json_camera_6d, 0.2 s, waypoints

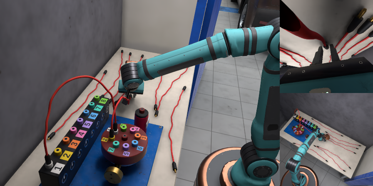R -44 8 1194, -5 36 93, -100 -7 -3, 24. Base. Camera 704, 7 -82 -56
{"arm": {"position": [-0.044, 0.008, 1.194], "rotation": [-0.059, 0.931, -0.360, -0.997, -0.074, -0.028], "gripper": 0.024}, "base": [0.000, 0.000, 0.000]}

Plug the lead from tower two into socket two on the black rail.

{"arm": {"position": [-0.045, 0.010, 1.195], "rotation": [-0.059, 0.931, -0.360, -0.997, -0.074, -0.028], "gripper": 0.024}, "base": [0.000, 0.000, 0.000]}
